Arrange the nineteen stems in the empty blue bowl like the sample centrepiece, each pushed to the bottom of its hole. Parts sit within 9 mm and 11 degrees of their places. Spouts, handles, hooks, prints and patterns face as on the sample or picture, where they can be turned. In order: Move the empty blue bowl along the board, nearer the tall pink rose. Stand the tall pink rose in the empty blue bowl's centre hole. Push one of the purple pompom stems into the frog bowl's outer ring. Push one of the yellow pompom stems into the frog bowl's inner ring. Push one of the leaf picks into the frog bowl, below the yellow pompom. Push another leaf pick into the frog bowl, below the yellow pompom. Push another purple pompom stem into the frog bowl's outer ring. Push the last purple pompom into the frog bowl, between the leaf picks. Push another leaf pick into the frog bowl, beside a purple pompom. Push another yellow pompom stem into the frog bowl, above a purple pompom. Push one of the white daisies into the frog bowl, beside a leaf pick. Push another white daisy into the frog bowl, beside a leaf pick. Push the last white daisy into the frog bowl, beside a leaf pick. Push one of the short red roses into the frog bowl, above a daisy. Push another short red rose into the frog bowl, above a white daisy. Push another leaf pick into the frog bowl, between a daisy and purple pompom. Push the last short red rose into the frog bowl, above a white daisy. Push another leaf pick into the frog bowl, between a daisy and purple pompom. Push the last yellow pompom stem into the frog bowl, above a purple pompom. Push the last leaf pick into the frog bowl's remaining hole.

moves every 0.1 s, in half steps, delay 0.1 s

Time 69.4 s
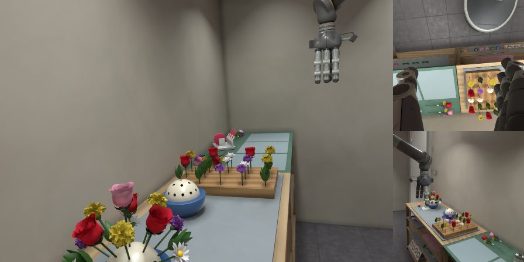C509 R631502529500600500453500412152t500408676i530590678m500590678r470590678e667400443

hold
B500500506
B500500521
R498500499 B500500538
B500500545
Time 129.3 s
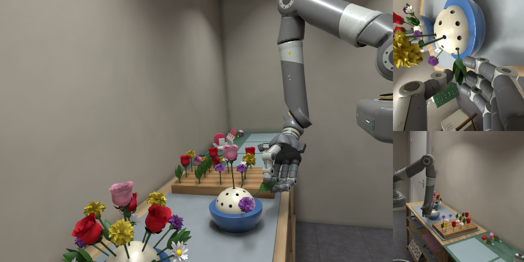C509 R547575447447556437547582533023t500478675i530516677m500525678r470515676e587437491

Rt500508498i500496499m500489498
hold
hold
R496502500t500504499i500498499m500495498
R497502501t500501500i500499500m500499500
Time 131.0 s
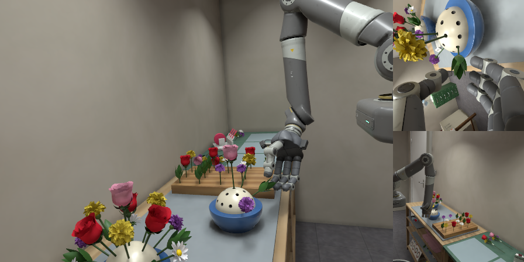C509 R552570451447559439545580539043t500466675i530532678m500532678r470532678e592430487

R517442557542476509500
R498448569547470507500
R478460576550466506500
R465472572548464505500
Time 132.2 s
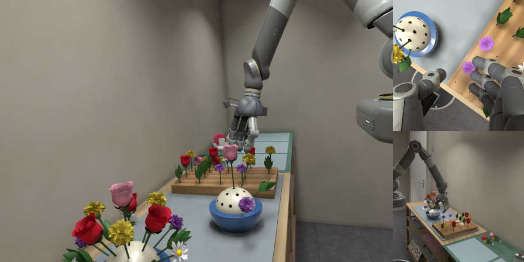C509 R534556492477596487476508597047t500464675i530534678m500534678r470534678e592410457

R447506551537456485500
R446510553537456481500
R445512552536454478500
R443514551532454477500
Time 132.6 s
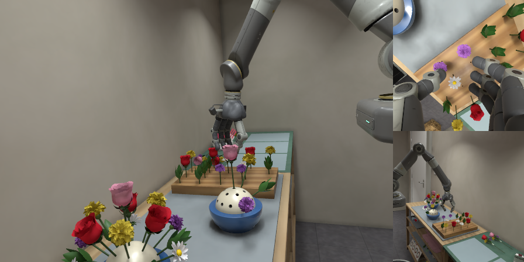C509 R521557505491599510440486579047t500464675i530534678m500534678r470534678e576417450

R439516554531456474500
R439520556530456471500
R434526556528456471500
R436532557525460472500
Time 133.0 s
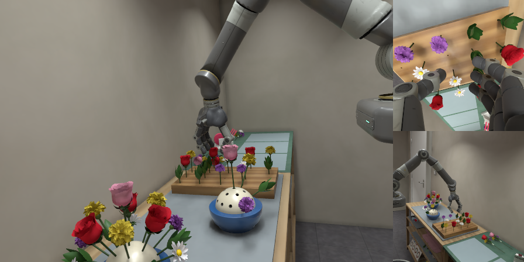C509 R507561518504595530414488550047t500464675i530534678m500534678r470534678e559431445

R452536545519470476500
R471534527512480483500
R488522512508490492500
hold
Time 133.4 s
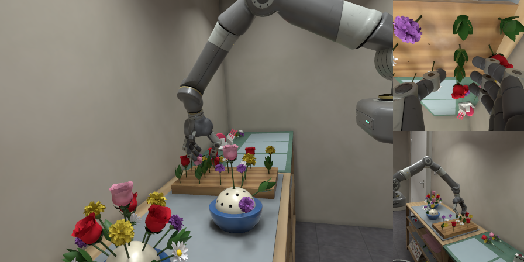C509 R500568525511591541406496534047t500464675i530534678m500534678r470534678e550444445

hold
hold
hold
R500500500
R500508500
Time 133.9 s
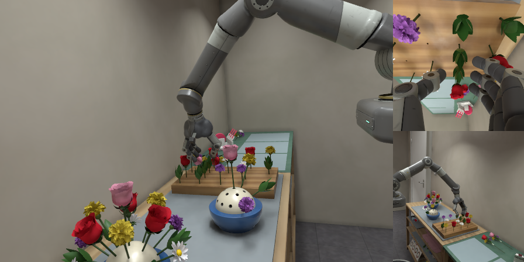C509 R500568525511590541406495534047t500464675i530534678m500534678r470534678e550444444

R500522500
R500532500
R500532500
R500528500t500501500i500499500r500499500
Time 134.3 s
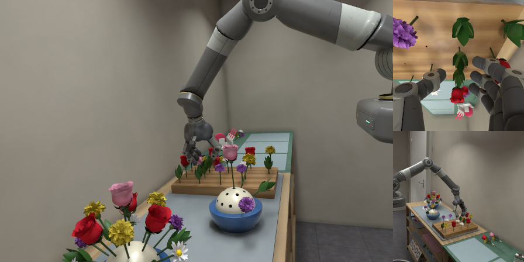C509 R500572525511591541406496534047t500464675i530534678m500534678r470534678e548446445

R502526501t500504500i500497500m500498500r500498500
R500520500t500507500i500493500m500493500r500493500
Rt500511500i500488500m500488500r500488500
Rt500511500i500488500m500489500r500488500
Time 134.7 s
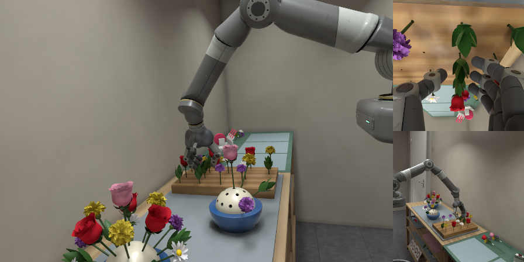C509 R500578525511590541406496534038t500468675i530530678m500530678r470530678e546450445

Rt500511500i500490500m500489500r500489500
Rt500500499i500501499m500499499r500502499
Rt500503498i500502499m500497498r500502499
Rt500507496i500500499m500495497r500501499
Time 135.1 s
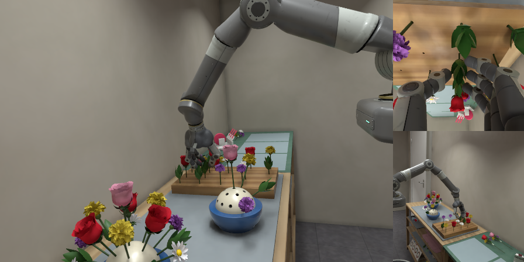C509 R500577525511590541406495534029t500473676i530521678m500526679r470521678e546450445

hold
Rt500509497i500496499m500492498r500496499
Rt500508498m500491498
R500490500
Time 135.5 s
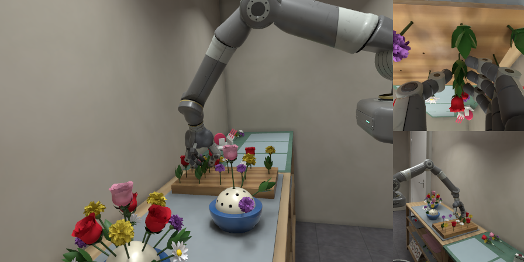C509 R500578525511591541406495534027t500476674i530519677m500526678r470520677e546450445

R500474500i500498500m500490498r500498500
R500460500m500489498
R502452501m500489497
R503448499496498500500t500507498i500499500m500489497r500499500
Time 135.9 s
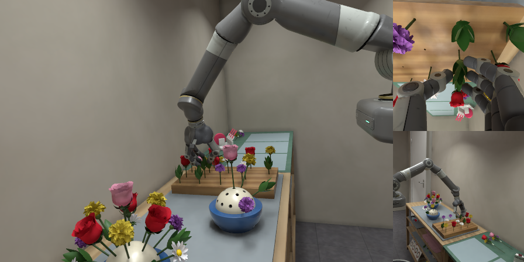C509 R500571525510590541406495534025t500477674i530517677m500526679r470518676e549445444

R503444499490496502500i500499500r500499500
R513432490482494507500e551438524
R527416477470492513500i500499500m500489497r500499500e579414534
R547418457462488518500e605404545
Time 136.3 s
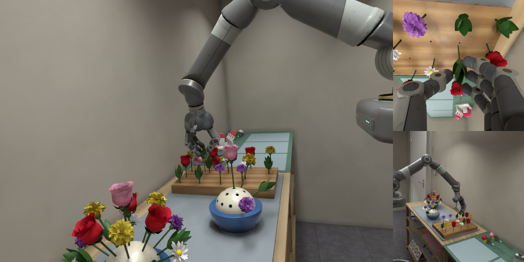C509 R502558523505595532405495531024t500478674i530517677m500525678r470517676e561431449

R566438437455484524500e615410541
R575466423452482525500e602430527
R572494420454484526500e577456523
R567516422457486525500e560474533
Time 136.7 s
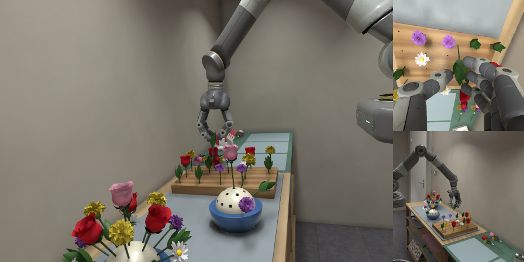C509 R515546508486599500404486522024t500478674i530516677m500525678r470516676e582415455

R562532427458486526500e550492550
R559544430459484528500e544508569
R554558432461486529500
R545574432462488527500
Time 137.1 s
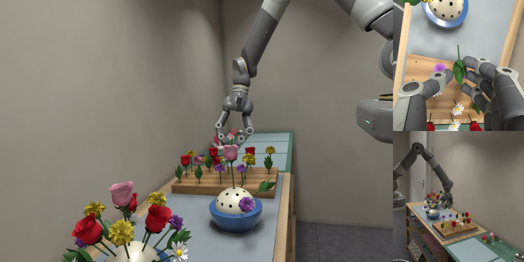C509 R527552493470592473405474518024t500478674i530516677m500525678r470516676e590414464

R534578441468490523500
R518564460477494518500
R506544476486496511500
R500522489
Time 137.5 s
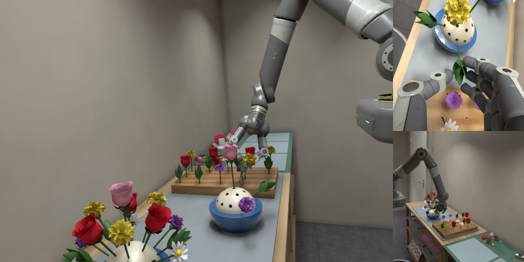C509 R534568480458576450410461518024t500478674i530516677m500525678r470516676e594427486

hold
hold
hold
R498504495
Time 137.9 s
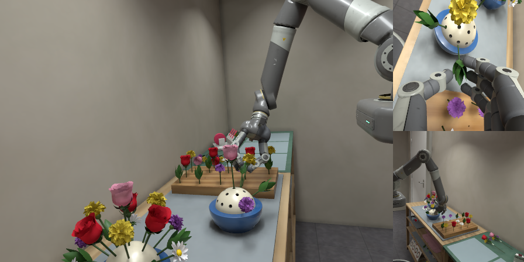C509 R534569479457575449410460518024t500478674i530516677m500525678r470516676e594428486

R494508489
R493510486
R494508489t500507499m500488497
R495506491
